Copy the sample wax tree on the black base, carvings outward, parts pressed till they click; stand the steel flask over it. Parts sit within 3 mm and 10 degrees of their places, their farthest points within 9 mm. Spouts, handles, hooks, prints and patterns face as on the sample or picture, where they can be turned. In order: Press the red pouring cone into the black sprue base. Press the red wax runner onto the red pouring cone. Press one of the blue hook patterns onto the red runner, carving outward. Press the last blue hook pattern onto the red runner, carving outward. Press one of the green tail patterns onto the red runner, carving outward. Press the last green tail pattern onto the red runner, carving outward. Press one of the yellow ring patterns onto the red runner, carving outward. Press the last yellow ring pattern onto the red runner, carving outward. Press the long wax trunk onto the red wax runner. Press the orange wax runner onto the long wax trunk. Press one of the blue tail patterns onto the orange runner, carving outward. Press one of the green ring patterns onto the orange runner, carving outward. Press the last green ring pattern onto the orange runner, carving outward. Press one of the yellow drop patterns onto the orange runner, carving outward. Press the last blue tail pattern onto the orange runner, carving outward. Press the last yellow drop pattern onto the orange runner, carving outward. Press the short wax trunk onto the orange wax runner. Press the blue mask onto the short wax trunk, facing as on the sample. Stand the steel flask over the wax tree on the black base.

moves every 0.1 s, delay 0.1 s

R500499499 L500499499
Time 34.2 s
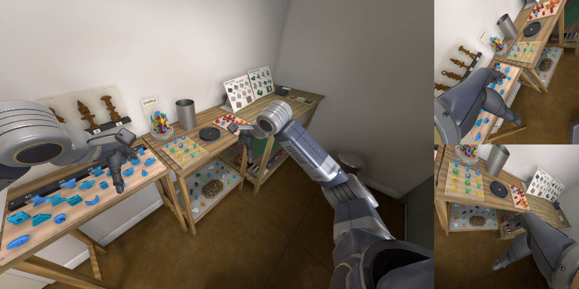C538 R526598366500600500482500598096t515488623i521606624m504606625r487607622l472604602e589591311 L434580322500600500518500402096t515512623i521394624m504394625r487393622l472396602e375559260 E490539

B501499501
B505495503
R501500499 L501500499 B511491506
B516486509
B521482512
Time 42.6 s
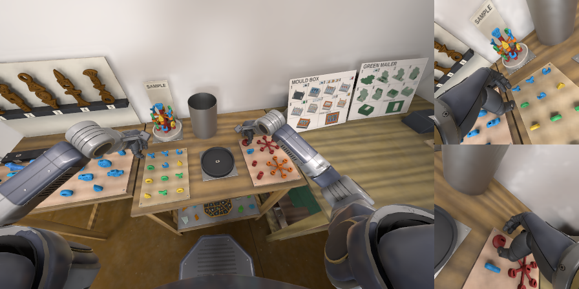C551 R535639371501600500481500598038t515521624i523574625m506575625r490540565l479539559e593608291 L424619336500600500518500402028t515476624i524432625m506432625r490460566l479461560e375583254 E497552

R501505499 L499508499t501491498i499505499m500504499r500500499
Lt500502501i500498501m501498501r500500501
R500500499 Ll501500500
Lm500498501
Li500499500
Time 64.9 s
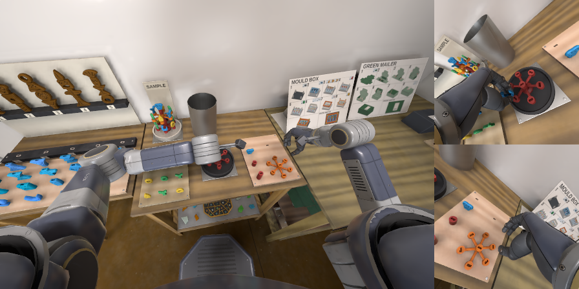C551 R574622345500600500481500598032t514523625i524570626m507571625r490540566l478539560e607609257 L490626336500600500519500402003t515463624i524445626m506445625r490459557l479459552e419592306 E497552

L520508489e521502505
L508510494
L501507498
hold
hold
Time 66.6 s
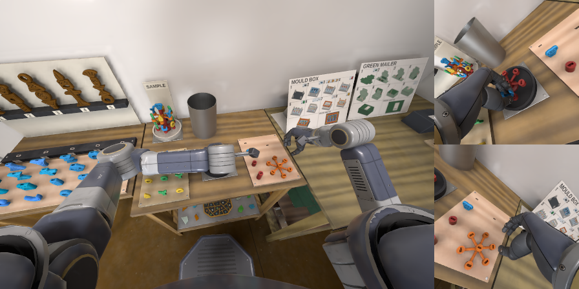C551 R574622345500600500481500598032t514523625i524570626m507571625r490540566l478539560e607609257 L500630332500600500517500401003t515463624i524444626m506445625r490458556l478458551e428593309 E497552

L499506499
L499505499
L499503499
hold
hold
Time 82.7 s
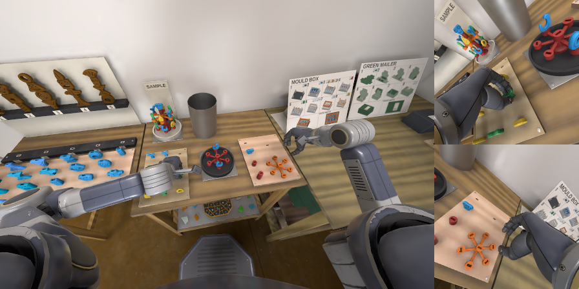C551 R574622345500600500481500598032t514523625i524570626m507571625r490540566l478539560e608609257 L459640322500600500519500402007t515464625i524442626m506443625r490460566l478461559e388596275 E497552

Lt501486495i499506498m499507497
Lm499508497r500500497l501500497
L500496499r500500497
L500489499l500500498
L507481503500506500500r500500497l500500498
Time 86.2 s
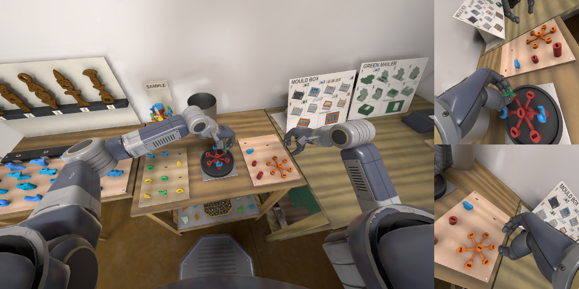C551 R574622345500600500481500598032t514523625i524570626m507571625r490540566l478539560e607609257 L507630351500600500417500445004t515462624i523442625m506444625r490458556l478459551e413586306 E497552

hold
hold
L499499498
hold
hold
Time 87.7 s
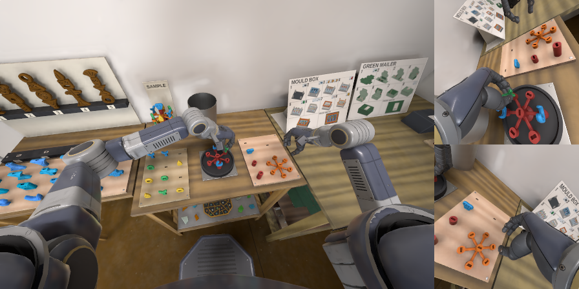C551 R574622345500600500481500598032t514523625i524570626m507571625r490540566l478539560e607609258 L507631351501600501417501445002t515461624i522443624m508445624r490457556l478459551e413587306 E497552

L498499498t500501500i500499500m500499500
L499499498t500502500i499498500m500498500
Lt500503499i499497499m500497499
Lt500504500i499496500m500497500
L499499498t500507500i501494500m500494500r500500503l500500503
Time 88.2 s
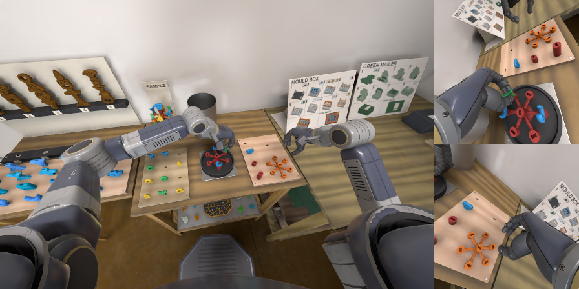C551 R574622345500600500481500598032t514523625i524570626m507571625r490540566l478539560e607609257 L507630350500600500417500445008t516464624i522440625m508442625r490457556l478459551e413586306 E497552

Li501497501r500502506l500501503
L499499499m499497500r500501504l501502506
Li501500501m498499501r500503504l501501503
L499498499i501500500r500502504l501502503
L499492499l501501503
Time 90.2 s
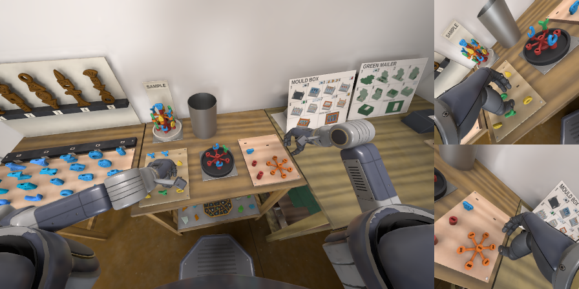C551 R574622345500600500481500598032t514523625i524570626m507571625r490540566l478539560e608609257 L454628310501600501503501400026t515474624i524433625m506433626r490459566l479461559e381592263 E497552

L478521483500488501500e495499466
L491524492500494501500
L498520498
L501513499
L500506499
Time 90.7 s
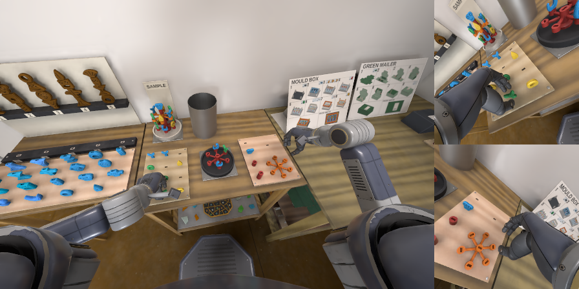C551 R574622345500600500481500598032t514523625i524570626m507571625r490540566l478539560e608609258 L446639304500600500519500402026t515474624i524433625m506433626r490459566l479461559e378593247 E497552

hold
hold
hold
L500499500t500496500i500504500m500505500
L501499500
Lt500496500i500505500m500506500
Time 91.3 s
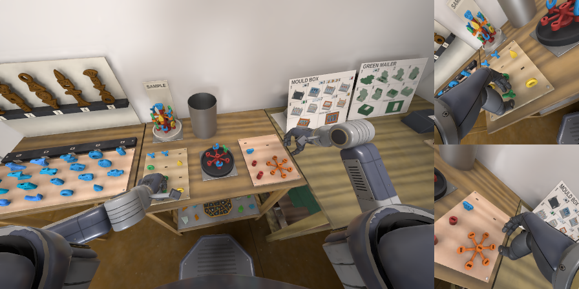C551 R574622345500600500481500598032t514523625i524570626m507571625r490540566l478539560e608609258 L446639304500600500519500402024t515473624i524434625m506434626r490459566l479461559e378593247 E497552

Lt500497500i500505500m500506499
Lt500497500i500505500m500506499
Lt499497500i500505500m500505500
Lt499497500i500505500m500504500
Lt500497500i500505500m500504500
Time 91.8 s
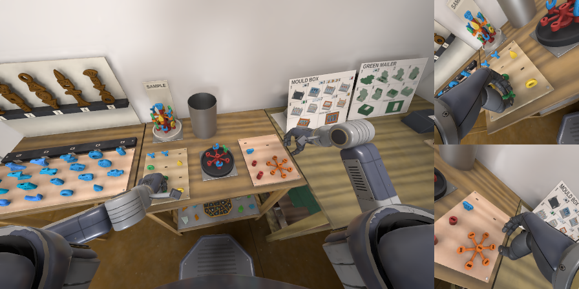C551 R574622345500600500481500598032t514523625i524570626m507571625r490540566l478539560e608609258 L446639304500600500519500402011t516468624i524441625m506443625r490459566l479461559e379593247 E497552

Lt500496500i500505500m500505500
Lt500498500i500501500m500501500
Lt501492497i499503498m500502498r500500498l500500499
Lt501487495i498505497m499504496r500500497l500500497
Lt501486495i498506497m499506496
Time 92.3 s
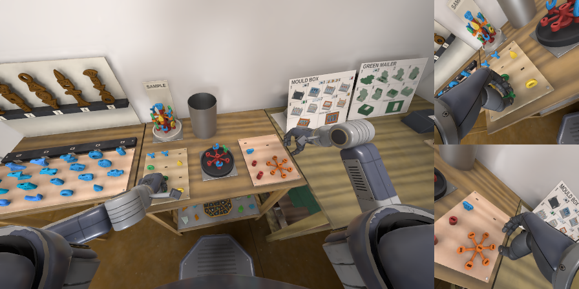C551 R574622345500600500481500598032t514523625i524570626m507571625r490540566l478539560e608609258 L446639304500600500519500402006t515466624i524445626m506446626r490459566l479461559e378593247 E497552

L500499500i499507498m499507497r500500497l501499497
L500494500m500507497r500500497
L500487500500501500500l501499498
L505477503500507500500r500500497l500500498
L512470507500514500500
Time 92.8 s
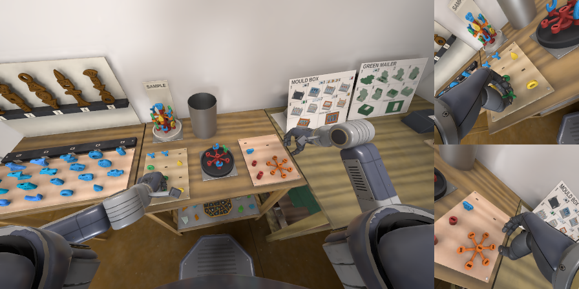C551 R574622345500600500481500598032t514523625i524570626m507571625r490540566l478539560e608609258 L446637305500600500518500402004t515464624i524446625m506446625r490459561l479460555e378593248 E497552

L523472515500520500500t502488496i498506497r499500497l500500498e500489535
L533479522500524500500e505489546
L539486527500525499500e510490548
L540491528500525499500r500499498l500499498
L540495527500525500500
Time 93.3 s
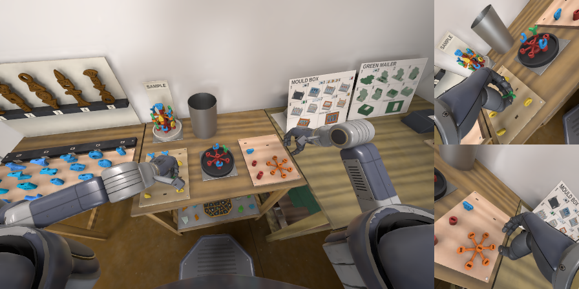C551 R574622345500600500481500598032t514523625i524570626m507571625r490540566l478539560e608609258 L460624314500600500481500402004t515464624i524446625m506446625r490460558l479459552e380588267 E497552

L540497527501526499500
L540498527501526499500r500498499e518490535
L538500527501524499500e521488534
L533503524501521499500e520493527
L526506519500517500500
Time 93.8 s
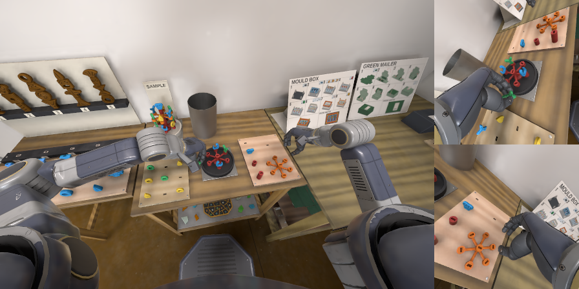C551 R574622345500600500481500598032t514523625i524570626m507571625r490540566l478539560e608609257 L482622330500600500438500422004t515464624i524446625m506446625r490457556l478458551e390582289 E497552

L515508511500511500500
L505509504501505499500
L500506500501502499500
hold
hold
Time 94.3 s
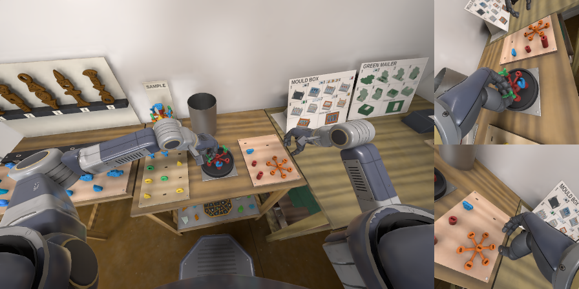C551 R574622345500600500481500598032t514523625i524570626m507571625r490540566l478539560e607609257 L490626336500600500424500435004t515464624i524446625m506446625r490457556l478458551e395583294 E497552

hold
L500502499500501500500
L500504500
L500505500500501500500
L500505499
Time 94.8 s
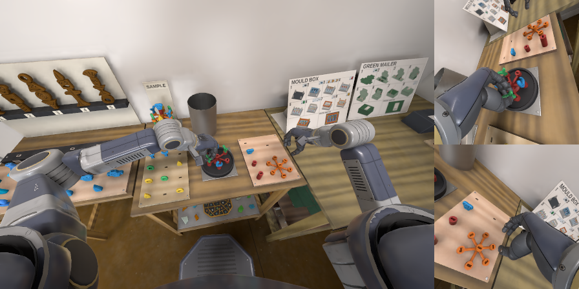C551 R574622345500600500481500598032t514523625i524570626m507571625r490540566l478539560e607609257 L490628336500600500423500436004t515464624i524446625m506446625r490457556l478458551e395583294 E497552

L500505498
L500506499
hold
L499501499
hold
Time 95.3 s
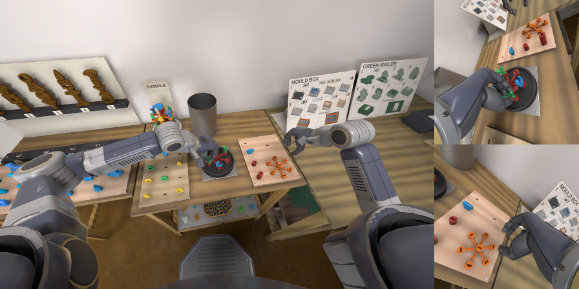C551 R574622345500600500481500598032t514523625i524570626m507571625r490540566l478539560e607609257 L490630336500600500423500436004t515464624i524446625m506446625r490457556l478458551e396585294 E497552

hold
L499503499t501485495i498508497m499509496
L499507499t503475490i497513495m499513493r500500501l500500501
L499509499t504470486i497515493m499515491
L499510499
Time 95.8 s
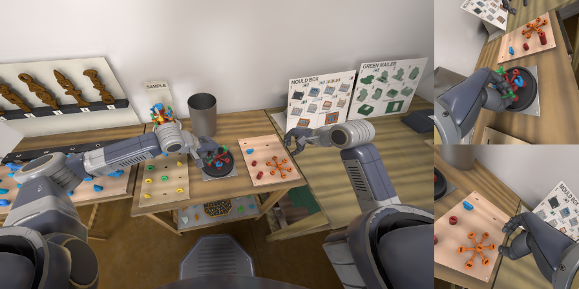C551 R574622345500600500481500598032t514523625i524570626m507571625r490540566l478539560e607609258 L490631336500600501423501436002t515464624i523447625m507447624r490457556l478458551e395585294 E497552

L499510499t504470486m499514492r500500499
Lt504469486l500500499
hold
hold
L498504499t502483494i497507497m502508496
L498499499t500499500i500501500m500501500l500500501
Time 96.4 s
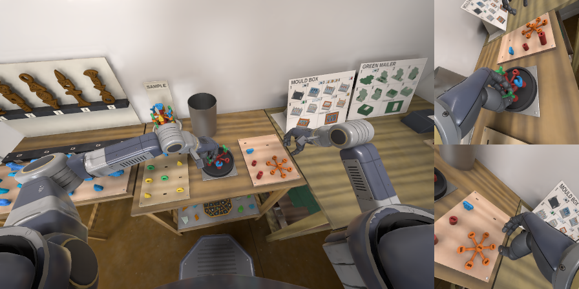C551 R574622345500600500481500598032t514523625i524570626m507571625r490540566l478539560e607609258 L490631336501600501423501436002t514464624i525447624m503448624r490457556l478458551e396586294 E497552

L499499499t500502500i500499500m499499500
Lt500503500i501498500m499498500
Lt500503499i500497499m499497499
Lt500505500i501492500m500493500r500501502l500500501
Lt500503501i500491501m502493501r500501503l501503503
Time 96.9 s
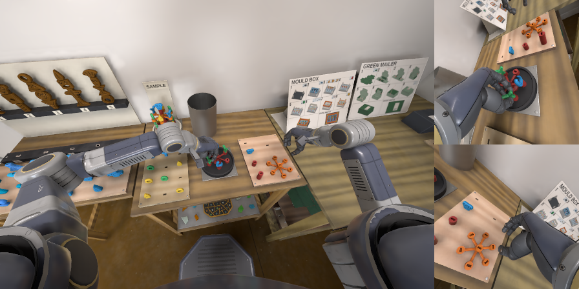C551 R574622345500600500481500598032t514523625i524570626m507571625r490540566l478539560e608609257 L490631336500600500423500436010t514469623i525444624m502444624r490457556l477458551e396585294 E497552

Li499494501m502494501r500502507l501501503
Lm503496501l502502504
L499498499t501499500l501500505
L499493499m502499500r500500503e498493502
L497486499500502500500l500500502
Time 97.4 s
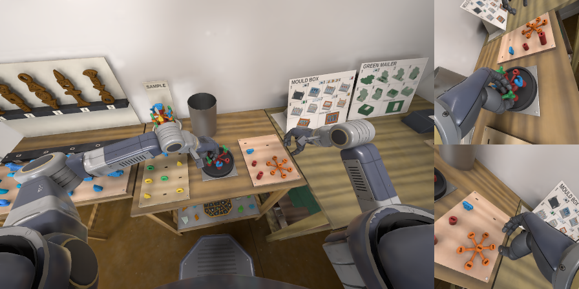C551 R574622345500600500481500598032t514523625i524570626m507571625r490540566l478539560e607609257 L490630336500600500423500436020t515471624i524436625m505436625r490460563l479461558e396585294 E497552

L487483496500513500500m501500500r500500502l500500501
L475484492500525500500
L465490489500532500500
L461498487500535499500t500503500i500498500m500497500
L459503487500537499500
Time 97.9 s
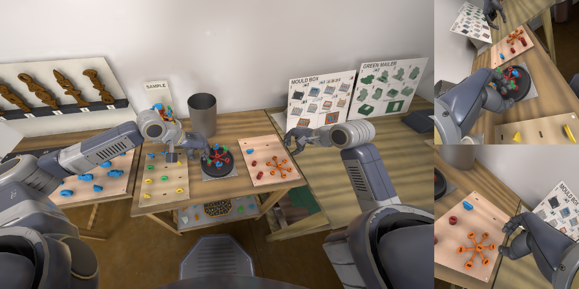C551 R574622345500600500481500598032t514523625i524570626m507571625r490540566l478539560e607609257 L481623333499600500407499463019t515470624i524436625m506436625r490460565l479461559e388580288 E497552

L458504487500539500500
L458505486500541500500
L457506486500541500500e499497500
L457507486499541501500e500493504
L456506486499540501500e501492506
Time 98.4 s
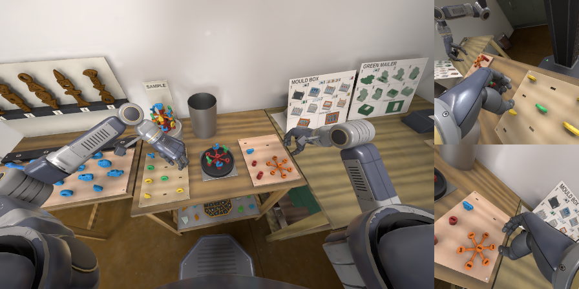C551 R574622345500600500481500598032t514523625i524570626m507571625r490540566l478539560e608609257 L459626326501600501406501534025t515473624i524433625m506433625r490460565l479461559e385583281 E497552

L457507486500540501500e500488506
L457508486500541501500e498473509
L458510486500540501500e497459510
L460512487500538501500e499453510
L472517491500528501500e502471508
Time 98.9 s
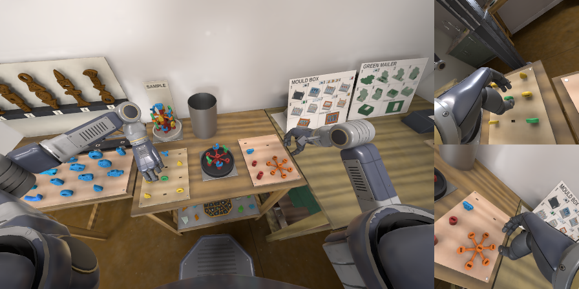C551 R574622345500600500481500598032t514523625i524570626m507571625r490540566l478539560e608609257 L433631318501600500461500592025t515473624i524433625m506433625r490460565l479461559e383571283 E497552

L486522495500516501500e505496508
L496520498e504508505
L499513499e504507505
L500506499500500500500
hold
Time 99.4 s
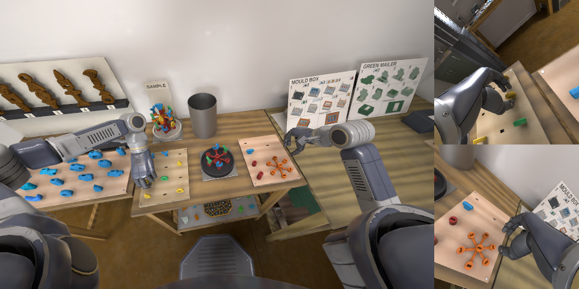C551 R574622345500600500481500598032t514523625i524570626m507571625r490540566l478539560e608609257 L428640317500600500481500598025t515473624i524433625m506433625r490460565l479461559e384566286 E497552

hold
Lt500497500i500503500m500502500
Lt500494500i500505500m500504500
L500499500i500505500m500504500
Lt500495500i500506500m500505500
Lt500496500i500506500m500505500
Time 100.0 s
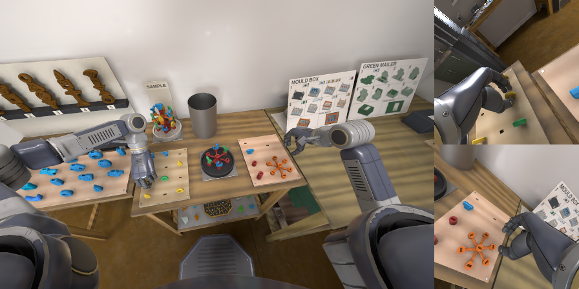C551 R574622345500600500481500598032t514523625i524570626m507571625r490540566l478539560e608609257 L428640317500600500481500598017t515469624i524438626m506436625r490460565l479461559e384566286 E497552

Lt500496500i500505500m500505500
Lt500496500m500505500
Lt500497499i499503499m500501499
Lt501492497i499505498m500503498r500500498l500500499
Lt501487495i498507497m500505497r500500497l501500497
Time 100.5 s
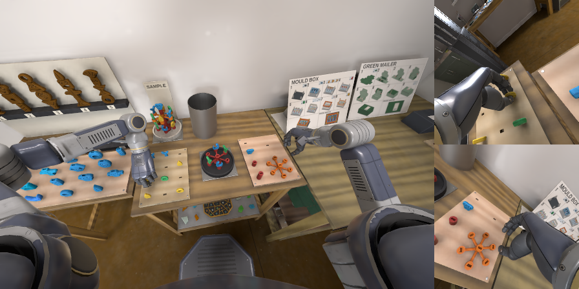C551 R574622345500600500481500598032t514523625i524570626m507571625r490540566l478539560e608609257 L428640317500600500481500598006t515464625i524443626m506442625r490460565l479461559e384566286 E497552

hold
Lt501488496r500500497l501500497
Li499507498r500500497
L500494499l500500498
L501487499r500500497l500500498
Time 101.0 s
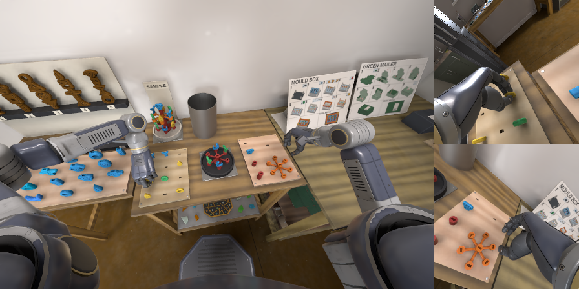C551 R574622345500600500481500598032t514523625i524570626m507571625r490540566l478539560e608609257 L428640317500600500481500598004t515462624i524444625m507442624r491460561l479461555e384566286 E497552

L507476501500496500500
L515466503500491500500t502488496r500499497l500499498e502486504
L528466506500487500500e506486510
L540472509500485500500e510492515
L547479512500484500500r499499499l500499499e515497520
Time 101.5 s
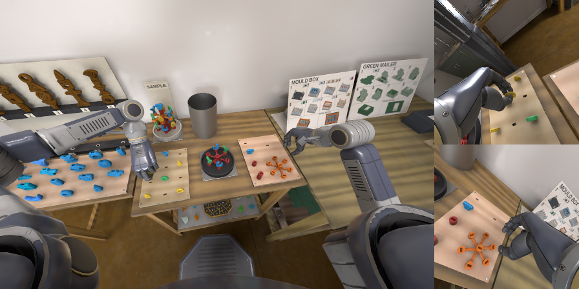C551 R574622345500600500481500598032t514523625i524570626m507571625r490540566l478539560e608609257 L433628318500600500472500596004t515463624i524445625m507442624r491459558l479460553e385561287 E497552

Re500499500 L549484513500483500500e518498521
L550488512500483500500e519499520
L550488512500483499500r500498499l500499499e520498520
L550488512500483499500e522497520
L550488512500483500500e524497520
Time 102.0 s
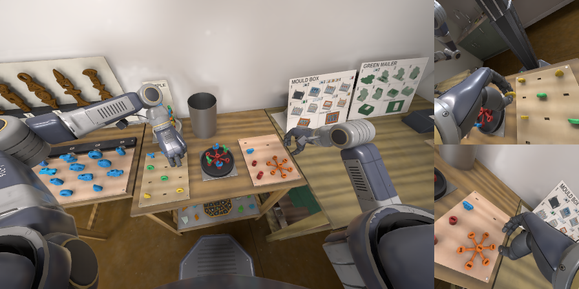C551 R574622345500600500481500598032t514523625i524570626m507571625r490540566l478539560e608609257 L461617326500600500442500581004t515463624i524445625m507442624r490458556l478458551e394559298 E497552

Re502497500 L550489512500483500500e524497518
L550489513501483499500e524496517
L550491513501483499500e527495517
L550494512501483500500e527496515
L547504512501483500500e529500515
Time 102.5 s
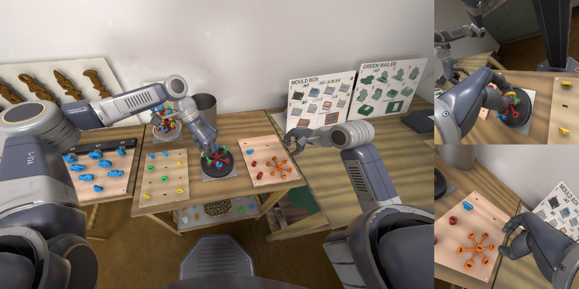C551 R574623345500600500481500598032t514523625i524570626m507571625r490540566l478539560e608609257 L489612333500600499419500559004t515462624i524445625m507442624r490457556l478458551e408557308 E497552

L544516511501484499500e526505512
L531527508500486499500
L516532504501489500500
L506528501501494500500
L500519499
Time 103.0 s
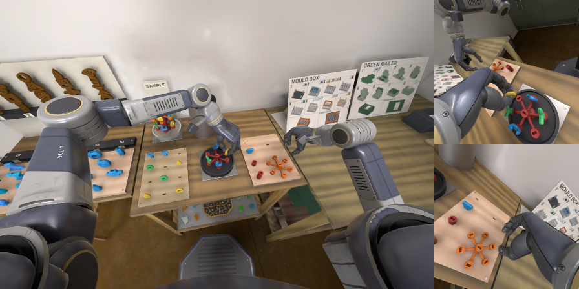C551 R574622345500600500481500598032t514523625i524570626m507571625r490540566l478539560e608608257 L509620339500600499406500535004t515462624i524445625m507442624r490457556l478458551e419559314 E497552

L499509499
L499503499
hold
hold
L499500498500496500500e499496500
